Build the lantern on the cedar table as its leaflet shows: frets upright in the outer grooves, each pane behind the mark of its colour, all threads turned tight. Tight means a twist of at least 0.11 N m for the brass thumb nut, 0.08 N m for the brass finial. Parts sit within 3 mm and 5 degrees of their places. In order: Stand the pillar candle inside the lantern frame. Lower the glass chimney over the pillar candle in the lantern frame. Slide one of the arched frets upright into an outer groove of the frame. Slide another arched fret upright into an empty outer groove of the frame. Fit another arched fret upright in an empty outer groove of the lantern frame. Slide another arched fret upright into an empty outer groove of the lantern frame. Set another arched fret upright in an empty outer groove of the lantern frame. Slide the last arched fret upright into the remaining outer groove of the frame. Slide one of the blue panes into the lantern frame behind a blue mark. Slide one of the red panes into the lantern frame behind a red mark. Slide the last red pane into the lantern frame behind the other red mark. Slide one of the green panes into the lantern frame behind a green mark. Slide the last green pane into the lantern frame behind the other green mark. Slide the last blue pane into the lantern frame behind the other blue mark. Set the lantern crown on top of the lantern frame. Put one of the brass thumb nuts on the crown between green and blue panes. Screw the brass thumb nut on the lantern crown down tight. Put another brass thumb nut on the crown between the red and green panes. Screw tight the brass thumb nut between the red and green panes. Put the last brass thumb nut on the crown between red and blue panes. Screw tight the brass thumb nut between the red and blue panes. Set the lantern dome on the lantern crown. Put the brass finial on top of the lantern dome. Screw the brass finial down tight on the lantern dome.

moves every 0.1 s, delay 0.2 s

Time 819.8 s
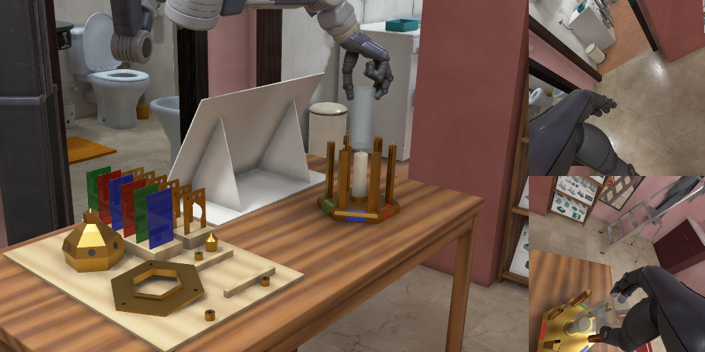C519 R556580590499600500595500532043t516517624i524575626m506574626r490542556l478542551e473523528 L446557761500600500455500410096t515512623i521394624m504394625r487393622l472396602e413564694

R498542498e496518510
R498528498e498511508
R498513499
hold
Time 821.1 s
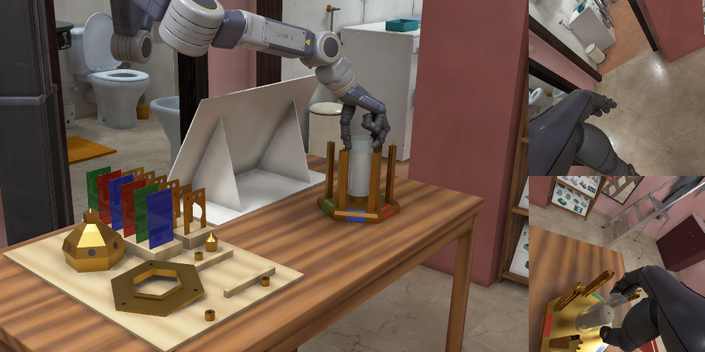C519 R556600589500600499595500532043t516517624i524575626m506574626r490542556l478542551e471531533 L446557761500600500455500410096t515512623i521394624m504394625r487393622l472396602e413564694

Rt500518497m500490497r500501499
hold
R498502500499500499500
R498506500
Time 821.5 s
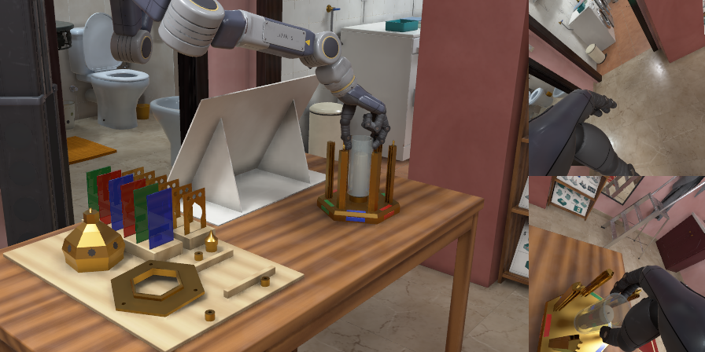C519 R556600589500600499595500532043t516517624i524575626m507574626r490543556l478542551e471531533 L446557761500600500455500410096t515512623i521394624m504394625r487393622l472396602e413564694

R498508500
R499507499
R499504499
hold
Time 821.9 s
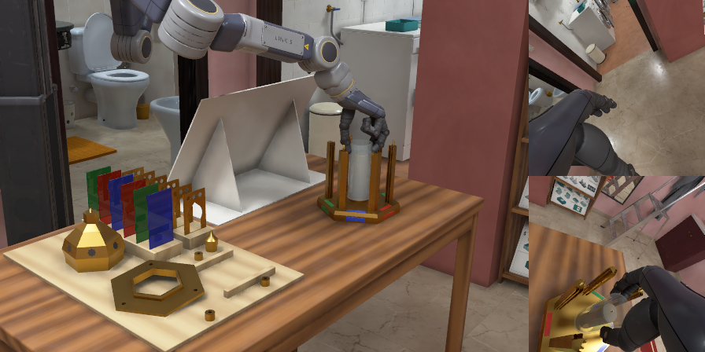C519 R556604589501600498595500532043t516517624i524575626m507574625r490543556l478542551e471532534 L446557761500600500455500410096t515512623i521394624m504394625r487393622l472396602e413564694

hold
hold
Rt500509499i499496500m500495499
Rt501500500i500499500m500499500
Rt500499500i500501500m500502500
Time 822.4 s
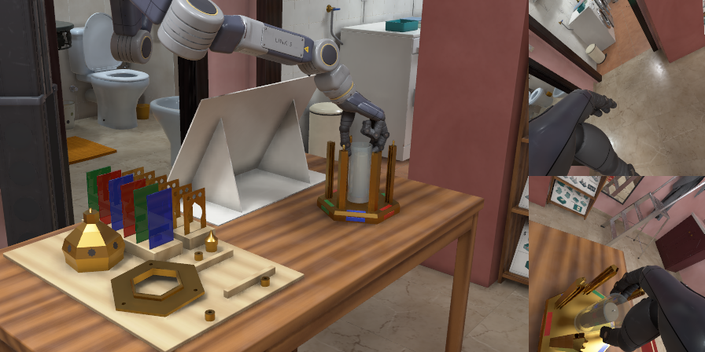C519 R556604589501600498595500532043t516516625i524575626m507574626r490543556l478542551e471533534 L446557761500600500455500410096t515512623i521394624m504394625r487393622l472396602e413564694

Rt500498500i500503500m500503500
Rt500497500i500504500m500504500
Rt499496500i500506500m500506500r500499502l500499501
Rt499497500i500504500r500498506l500500503
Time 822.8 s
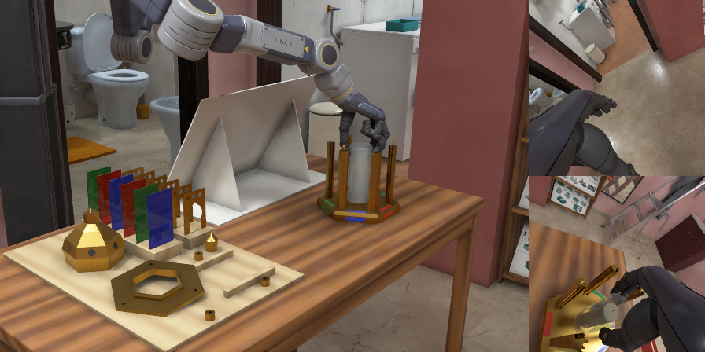C519 R556604589501600498595500532049t516513625i524578626m507577626r490543556l478542551e471532534 L446557761500600500455500410096t515512623i521394624m504394625r487393622l472396602e413564694

Rt499500500m500503500r500499504l500499504
Rr500497504l501498506
Rr500499505
Rl500499502
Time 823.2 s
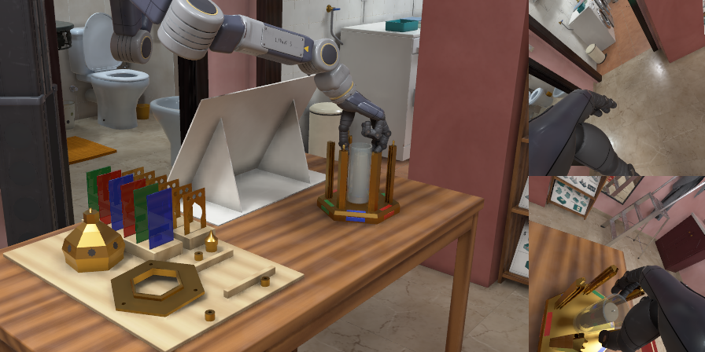C519 R556604589501600498595500532055t515512625i524581626m507582626r490541560l478541555e471532534 L446557761500600500455500410096t515512623i521394624m504394625r487393622l472396602e413564694

Rl500500502
R499495500r500500502
R499487500
R499478500
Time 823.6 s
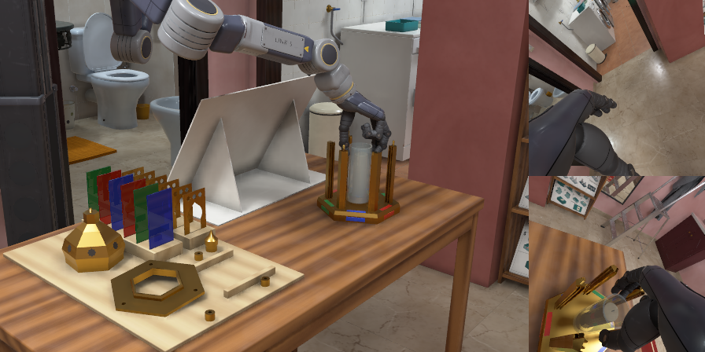C519 R556603589501600498595500532054t515512625i524581626m507582626r490540565l478539559e471532534 L446557761500600500455500410096t515512623i521394624m504394625r487393622l472396602e413564694

R498471499
R499471499e504487492
R499477500e504488494
R499486500e503493497
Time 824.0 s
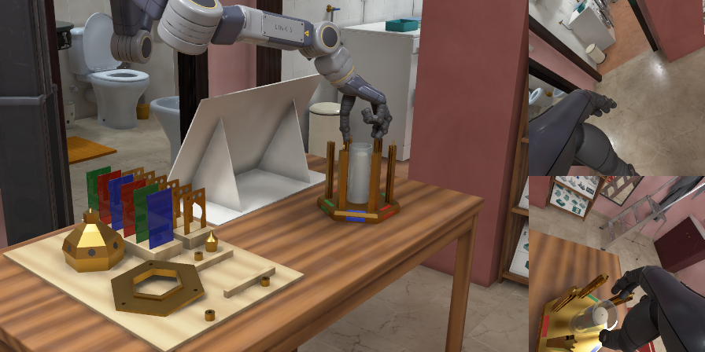C519 R556593589501600498595499532054t515512625i524581626m507582626r490540566l478540559e471528531 L446557761500600500455500410096t515512623i521394624m504394625r487393622l472396602e413564694

hold
hold
hold
R494495495501493500500t500508500i500492500m500491500
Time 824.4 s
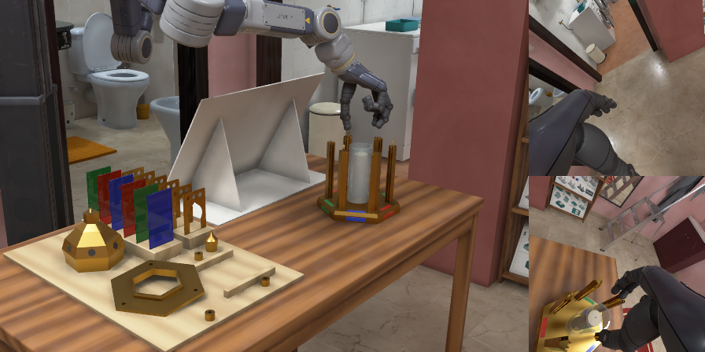C519 R556589589501600498595500532054t515512625i524581626m507582626r490540566l478540559e472527530 L446557761500600500455500410096t515512623i521394624m504394625r487393622l472396602e413564695

R489492491501484500500t500512500i500488500m500487500
R484495487501476500500t500511500i500487500m500487500
R481501484501470500500t500511499i500486499m500487499
R481503482502468500500t500511499i500493499m500494499
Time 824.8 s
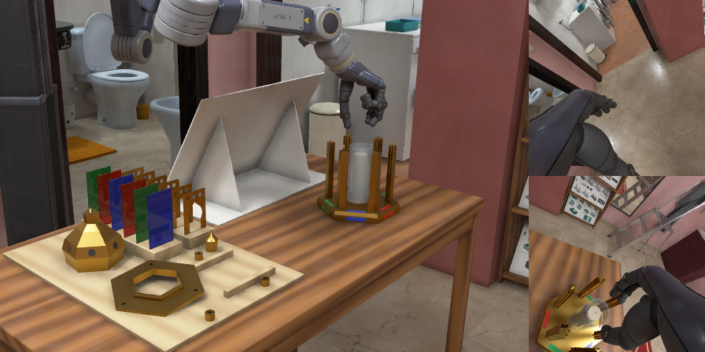C519 R552587586501600499586499552033t515522625i524571626m507570626r490540566l478540559e468526524 L446557761500600500455500410096t515512623i521394624m504394625r487393622l472396602e413564695

R481503483503468500500t500506500i499494500m500494500
R480502484503467500500t500502499i499497499m499498499
R480502484502467499500t500500501i500498500m500498500e499503501
R479503483502467500500t500502499i500498499m500498499e503499503
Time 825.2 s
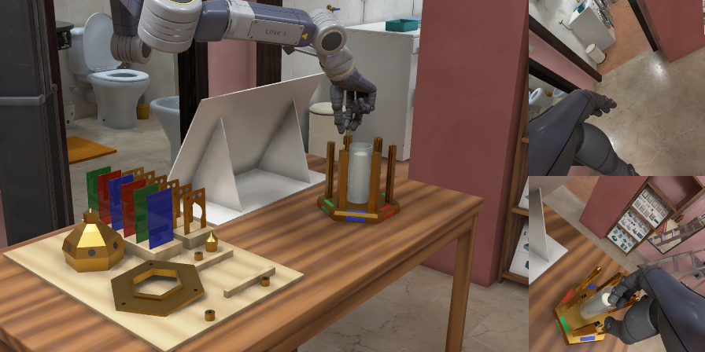C519 R544589579501600503552497585016t515530624i524562625m507562625r490540566l478540559e463529521 L446556761500600500455500410096t515512623i521394624m504394625r487393622l472396602e413564695

R478503483502468500500t501509498i500496499m500496499r500501498l501500499e506498505
R476503482502468500500t500502499i500501500m499500500r500501500l501500501e507497505
R473504481501468500500t500506499i500498500m500498500r500500499l500500499e508496504
R468505480501468500500t499497502i500502501m500502501r500500501l500500501e505496501
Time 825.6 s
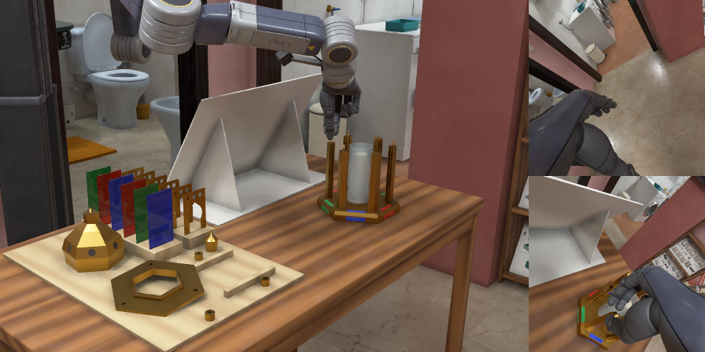C519 R535590572500600507506493600008t516536623i524559624m506559624r490541565l479540559e464528522 L446556761500600500455500410096t515512623i521394624m504394625r487393622l472396602e413564694

R463505477501468501500t500502500i500499500m500498500l500499500e501496498
R455506474501470501500t500496501i500502500m500502500e490499491
R447507472501474501500m500501500e479503484
R441507471500479501500t500497501i500502501e467506478
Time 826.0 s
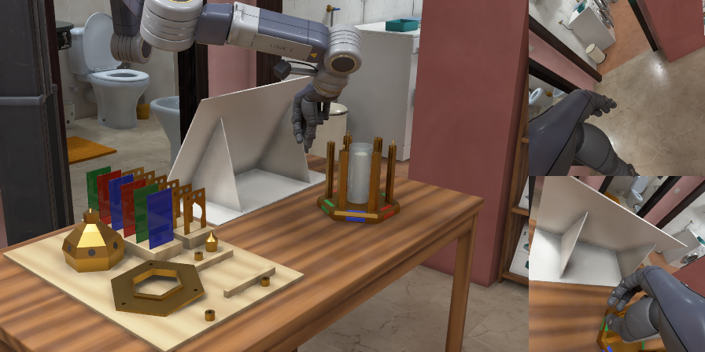C519 R519592562497600509461491592009t515535624i524559625m506559625r490540566l479539559e462527520 L447557761500600500455500410096t515512623i521394624m504394625r487393622l472396602e413564694

R439507472500484501500e460506477
R438508473500487501500e456506480
R438508473500487502500e455504483
R438508473499487502500e455501485
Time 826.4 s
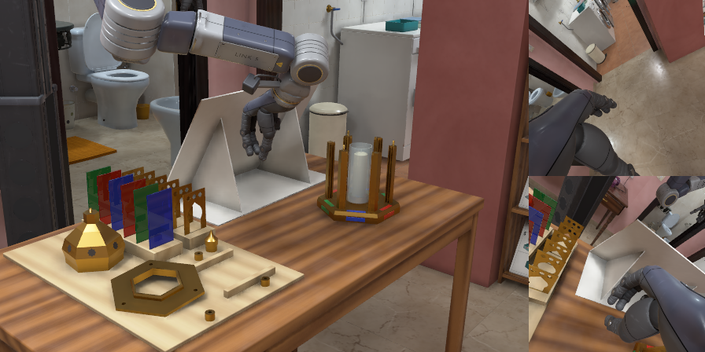C519 R494595550495599509438490578014t515532625i524562626m506561625r490540566l479539559e445530510 L446556761500600500455500410096t515512623i521394624m504394625r487393622l472396602e413564695

R443509475499488501500e458499488
R461515483499492501500
R479519491500496501500
R491514496
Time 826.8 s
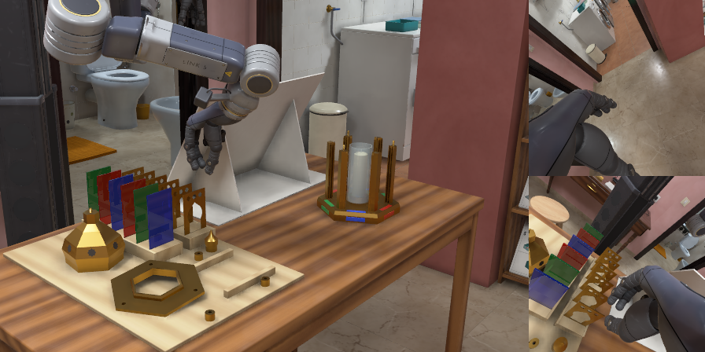C519 R471600541493599508427489567014t515532625i524561626m506561625r490540566l479539559e428531505 L446556761500600500455500410096t515512623i521394624m504394625r487393622l472396602e413564695

hold
R499501500499500501500
hold
hold
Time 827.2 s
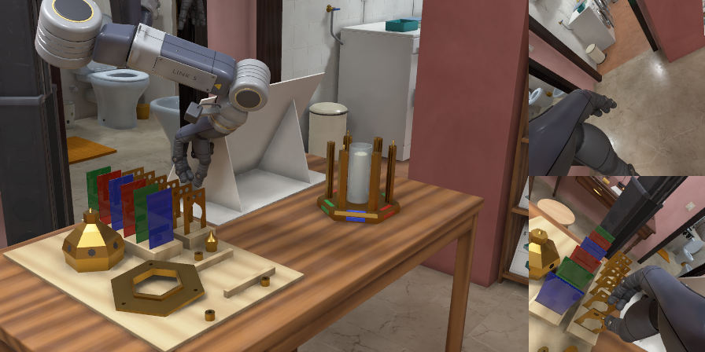C519 R470604540492599508426489566014t515532625i524561626m506561625r490540566l479539559e427532506 L447557761500600500455500411096t515512623i521394624m504394625r487393622l472396602e413564695

R499508500
R500516499
R500518499
R499515500
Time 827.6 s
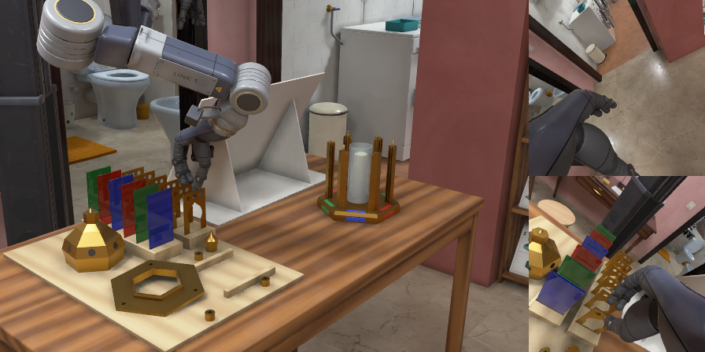C519 R469607540491599508426488566014t515532625i524561626m506561625r490540566l479539559e428533507 L446556761500600500455500410096t515512623i521394624m504394625r487393622l472396602e413564695

R499509500
hold
hold
hold
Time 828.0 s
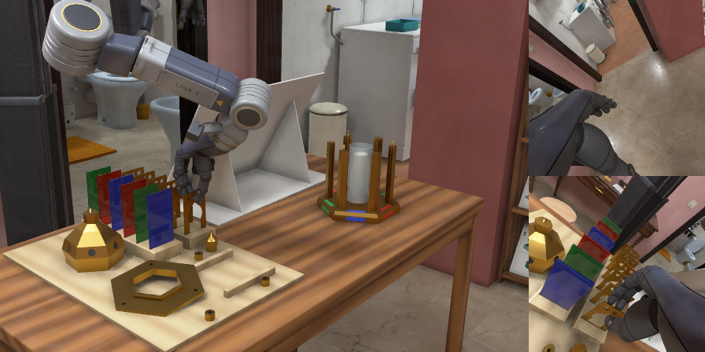C519 R470612540491599508426488566014t515532625i524561626m506561625r490540566l479539559e429535508 L446556761500600500455500410096t515512623i521394624m504394625r487393622l472396602e413564695

Rt500506500i500494500m500496501
hold
Rt500506500i500493500m500495500
Rt500506500i500493500m500494500
Rt500505500m500494500
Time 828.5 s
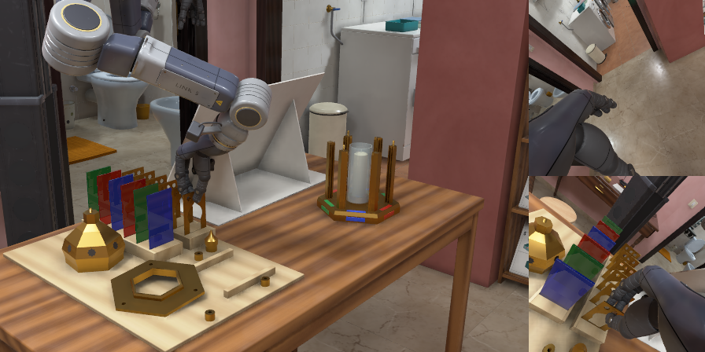C519 R470612540491599507426489566004t515538625i524556626m506557626r490540566l479539559e429535508 L446556761500600500455500410096t515512623i521394624m504394625r487393622l472396602e413564695

Rt500502500i500496499m500499500
R499495500t500508497i499495498m500498498r500500499l500501500
R499486500t501515494i498493497m500495496r500500497l500501498
R507476504500504499500t502520492i498493497m499493496l501500497e499491494
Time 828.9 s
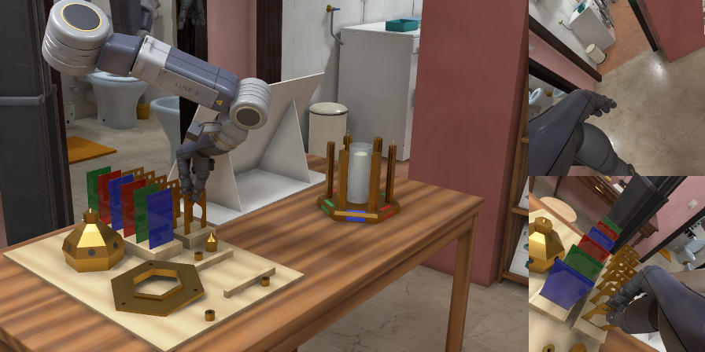C519 R470611540491599507426489566000t515538625i524551626m506553625r490540566l479539559e428535508 L446556761500600500455500410096t515512623i521394624m504394625r487393622l472396602e413564695

R520468510500512499500r500500497l501500497e504491495
R534466517500521500500t502520492i498492497m499493497r500500497l501501498e510496499
R545470522500528500500l500500498e515501503
R551475525500531500500i498494498r500500497l500500498e517502505
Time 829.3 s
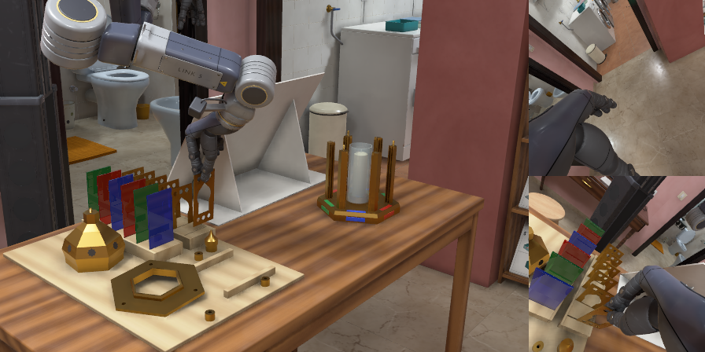C519 R478599543493599508439489578000t514540625i524549625m506552625r491540562l479539556e430532506 L446556761500600500455500410096t515512623i521394624m504394625r487393622l472396602e413564695

R552476526500532500500e517502506
R551476526500532499500t504520492r499500497l500501498e515502506
R550476525501532498500e513501505
R546476525501532498500e511500504
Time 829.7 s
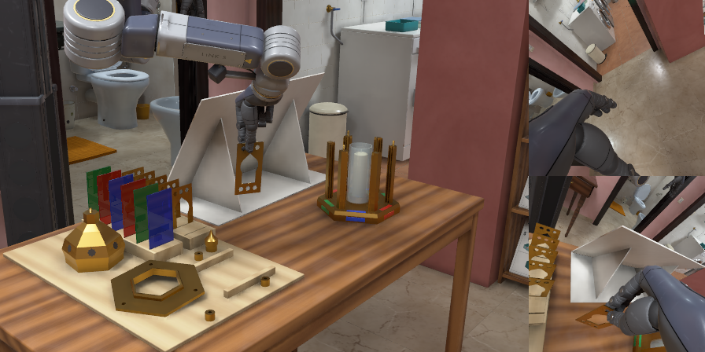C519 R501588554497599510481490598000t514540625i523550626m506553625r490540559l479540554e437532509 L447556761500600500455500411096t515512623i521394624m504394625r487393622l472396602e413564695

R540476525500532499500i498492497r500501498l500501498e508500503
R535477525500532499500e505499501
R531477524500532499500e505498500
R527478523500533499500m500492496r500502499e506495499
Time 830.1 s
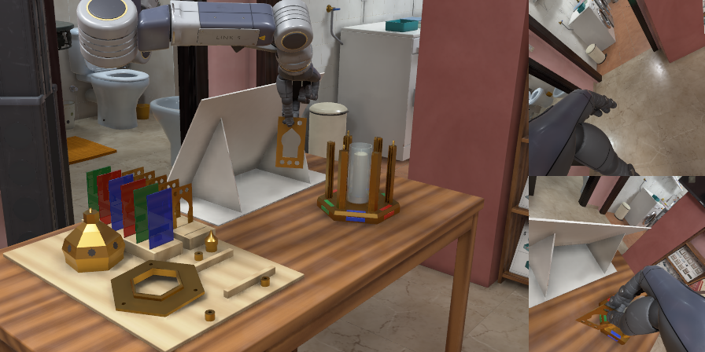C519 R520578565502599510527489596000t515540625i524550626m506553625r490541557l478541551e442532510 L446557761500600500455500410096t515512623i521394624m504394625r487393622l472396602e413564694

R524478524500533498500
R522478524500532498500
R521478524500532499500
R521485524500532499500
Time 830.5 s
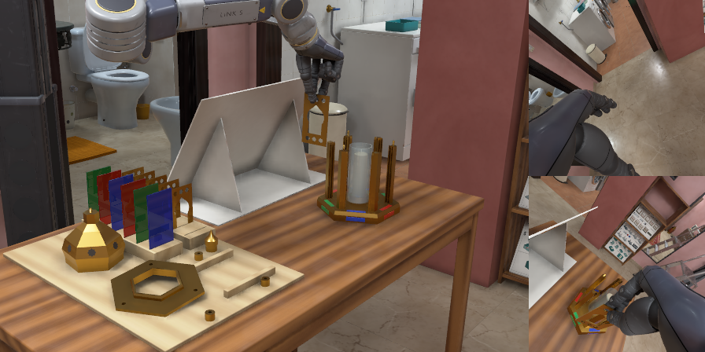C519 R531568575507599508569490572000t515540625i524550626m507552625r490543556l478541551e446529510 L446556761500600500455500410096t515512623i521394624m504394625r487393622l472396602e413564695

R521495524500531498500
R516507519500525498500
R508519510500514499500
R502521502
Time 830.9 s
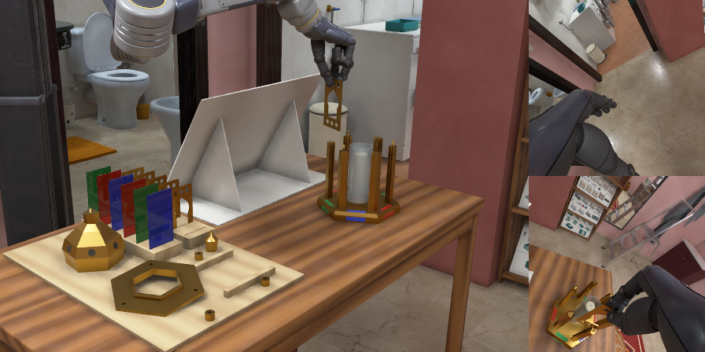C519 R540566585510599504593489536000t515540625i524550626m507552625r490543556l478541551e456530517 L447557761500600500455500410096t515512623i521394624m504394625r487393622l472396602e413564695

hold
R498502499
hold
hold
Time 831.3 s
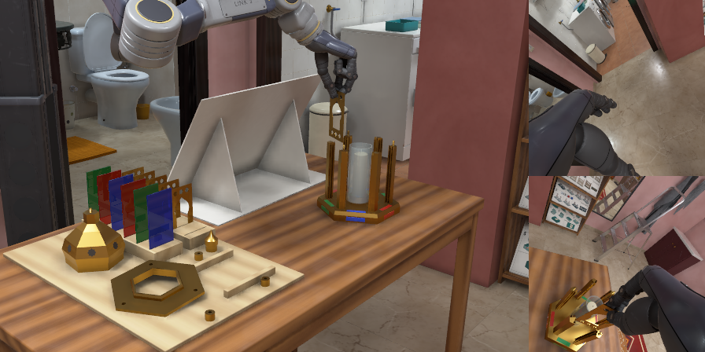C519 R541571585511599504594489532000t515540625i524550626m507552625r490543556l478541551e456534519 L446556761500600500455500410096t515512623i521394624m504394625r487393622l472396602e413564695

R500500500498506501500
R501501500496511501500e511499508
R501503501497509501500
R500504500498505500500
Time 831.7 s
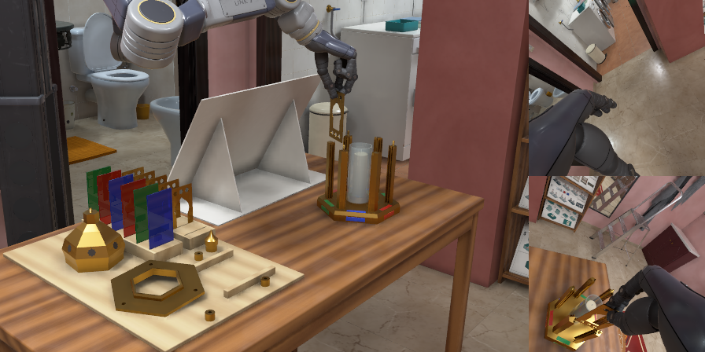C519 R541572585510600500596490525000t515540625i524550626m507552625r490543556l478541551e458534521 L446557761500600500455500410096t515512623i521394624m504394625r487393622l472396602e413564695

R499505499
R498505500
R498504500
hold
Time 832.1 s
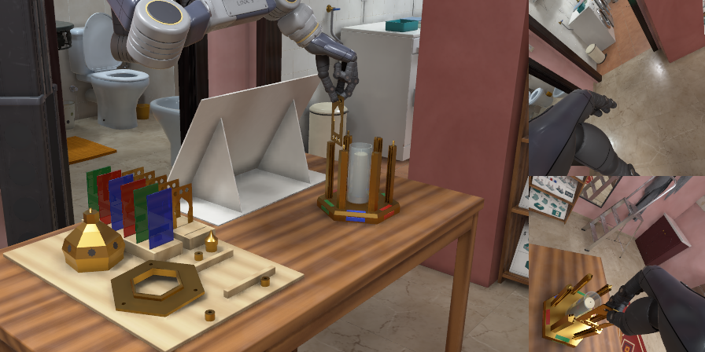C519 R541574586510600498597491521000t515540625i524550626m507552625r490543556l478541551e458535522 L446557761500600500455500410096t515512623i521394624m504394625r487393622l472396602e413564695

hold
hold
R499499499500500501500t504520492i498493497m498491495
hold
R500500499
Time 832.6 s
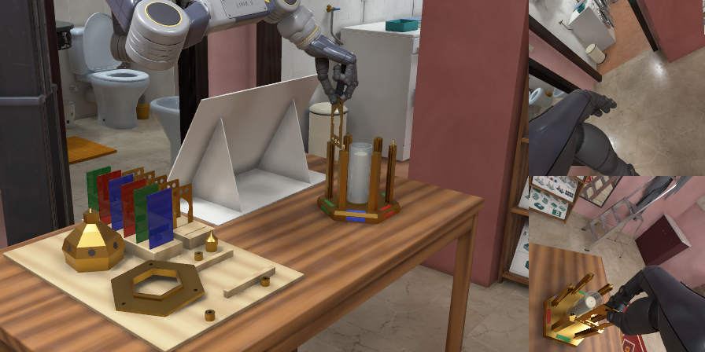C519 R541575586509600498597492521000t515540625i524551626m507552625r490543556l478541551e458535522 L446557761500600500455500410096t515512623i521394624m504394625r487393622l472396602e413564695

R499501499
R499502500m500492497
R499503500
hold
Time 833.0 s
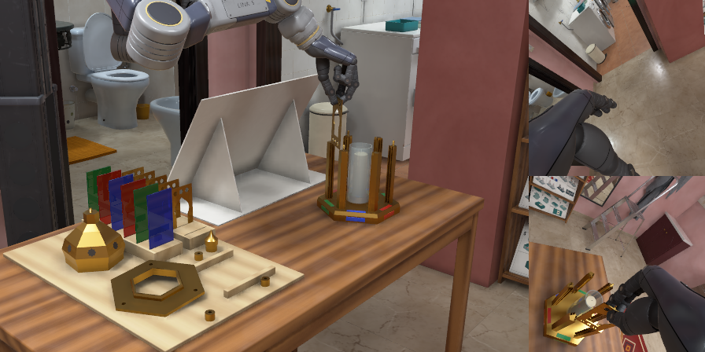C519 R541575585509600498597492521000t515540624i524551626m505552624r490543556l478541551e458535523 L446557761500600500455500410096t515512623i521394624m504394625r487393622l472396602e413564695

hold
R499500500
R499498500500499500500
R498497500500495499500
R498497499500491498500
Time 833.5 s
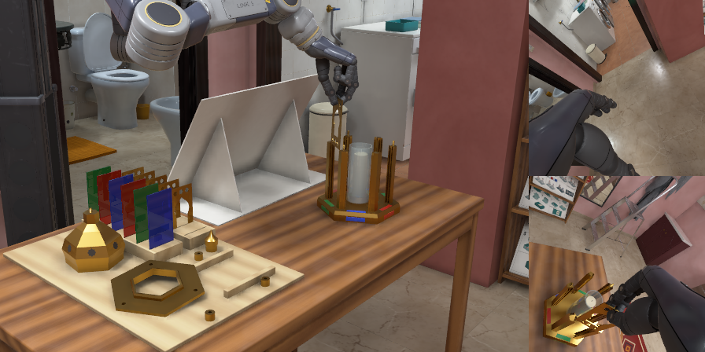C519 R541575586509600498597492521000t515540624i524551626m506552625r490543556l478541551e458535523 L446557761500600500455500410096t515512623i521394624m504394625r487393622l472396602e413564695

hold
R498499499
R498499500500499500500
hold
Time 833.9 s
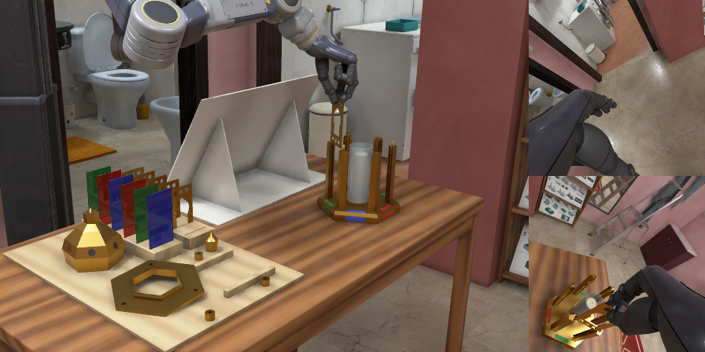C519 R541575585511599498595490529000t515540624i524552626m506552625r490543556l478541551e457534521 L446557761500600500455500410096t515512623i521394624m504394625r487393622l472396602e413564695

hold
R499500500499500499500
R499500499498500499500
Rm499491495
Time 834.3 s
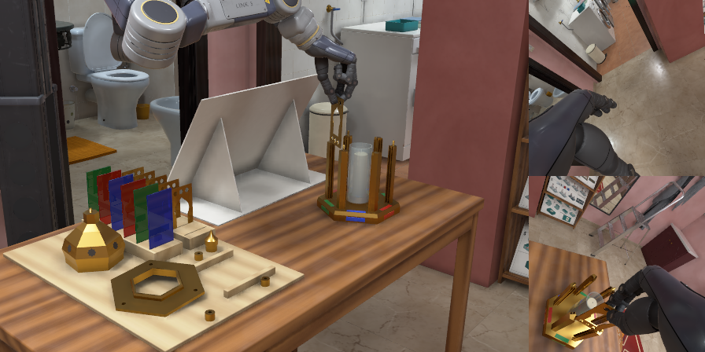C519 R541575585511599498595490530000t515540624i524552626m506552625r490543556l478541551e457534521 L446557761500600500455500410096t515512623i521394624m504394625r487393622l472396602e413564695

hold
hold
hold
R499500500
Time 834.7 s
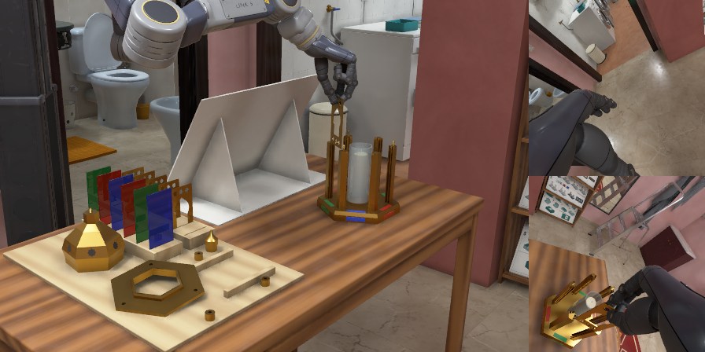C519 R541575585511599497595490530000t515540624i524552626m505552625r490543556l478541551e457534521 L446557761500600500455500410096t515512623i521394624m504394625r487393622l472396602e413564695

R499502500
R499504500
R499504500
hold
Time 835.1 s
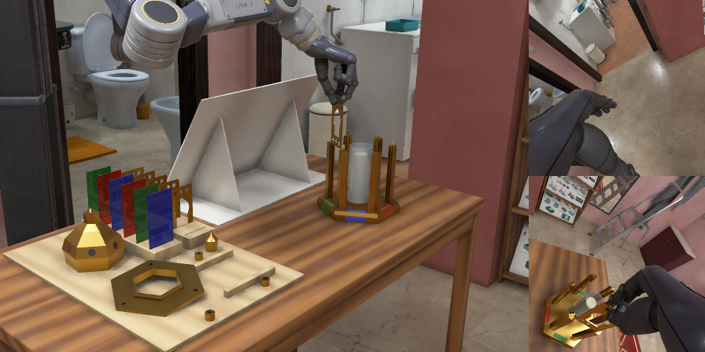C519 R541575585512599497595490530000t515540624i524552626m505552625r490543556l478541551e457535521 L446557761500600500455500410096t515512623i521394624m504394625r487393622l472396602e413564695

hold
R499501500
R499500500
R498499500500499500500
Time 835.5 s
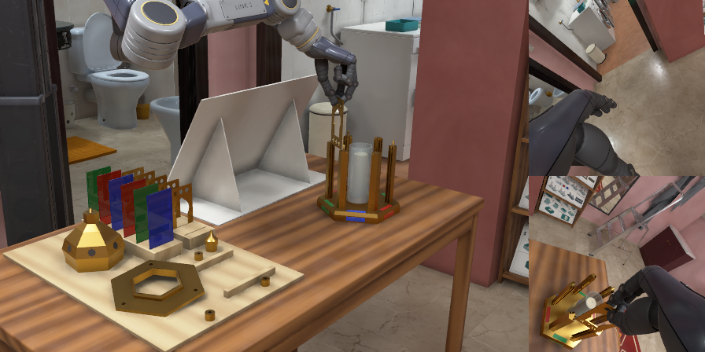C519 R541575585512599497595490530000t515540624i524552626m505552625r490543556l478541551e457535521 L446557761500600500455500410096t515512623i521394624m504394625r487393622l472396602e413564695

R498498500501497500500
R498498499
hold
hold
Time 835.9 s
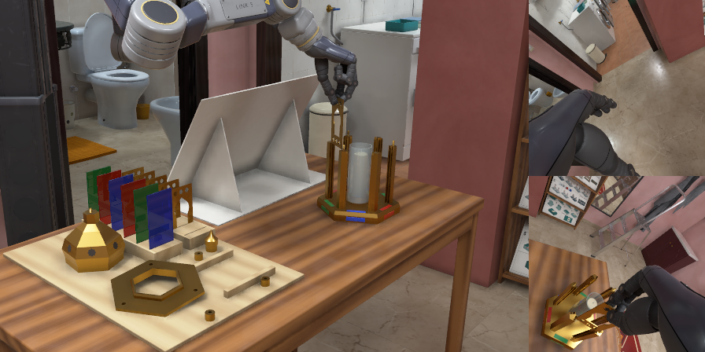C519 R541575586511599498594490532000t515540625i524552626m505552625r490543556l478541551e457534520 L446557761500600500455500410096t515512623i521394624m504394625r487393622l472396602e413564695

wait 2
R500500500501500501500
Re503496499
R499500500
R499502499
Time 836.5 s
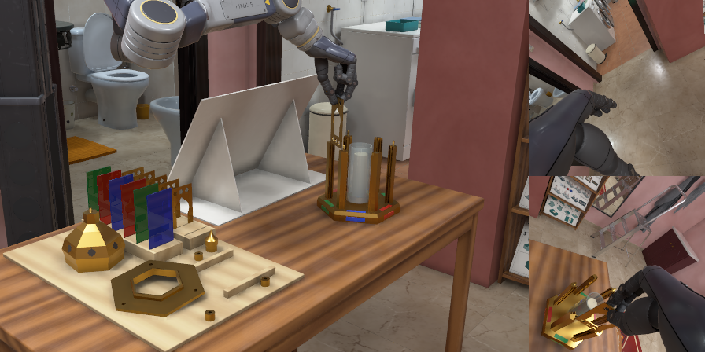C519 R541575586511599499594490532000t515540625i524552626m505552625r490543556l478541551e457534520 L446557761500600500455500410096t515512623i521394624m504394625r487393622l472396602e413564695

R499503499
R498503499
hold
hold
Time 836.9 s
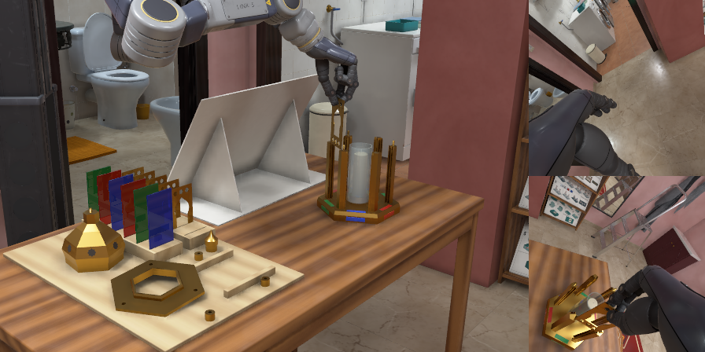C519 R541575585511599499594490532000t515540624i524552626m505552625r490543556l478541551e457534520 L446556761500600500455500410096t515512623i521394624m504394625r487393622l472396602e413564695

hold
R499501500
R499499500
R498498501499500500500i497491497m500492496
R498497501498500499500
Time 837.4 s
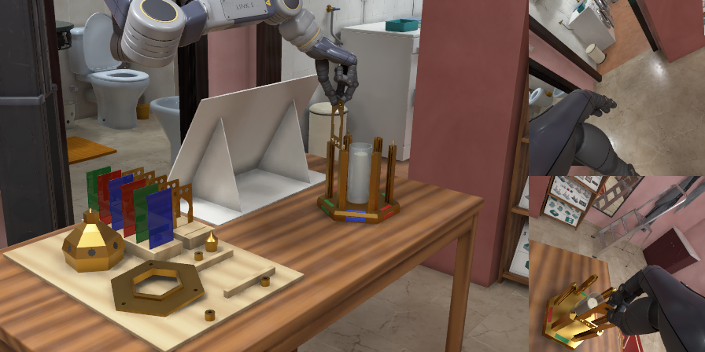C519 R541575585511599499594490532000t515540624i524552626m505552625r490543556l478541551e457534520 L446557761500600500455500410096t515512623i521394624m504394625r487393622l472396602e413564695

hold
hold
hold
R499499498502499501500
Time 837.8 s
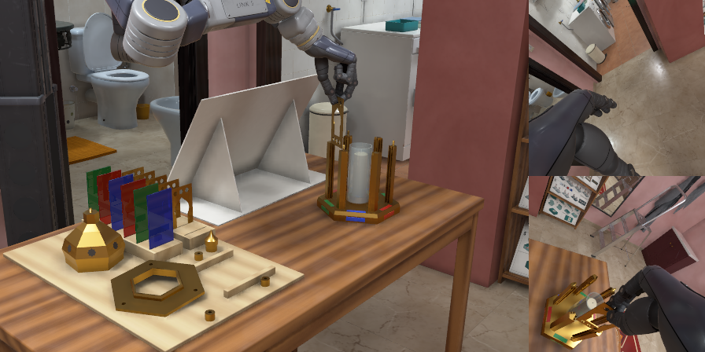C519 R541575586511599497594490533000t515540625i524551626m506552625r490543556l478541551e458533520 L446557761500600500455500410096t515512623i521394624m504394625r487393622l472396602e413564695

R500499498503499502500
R500499498503500501500
hold
hold
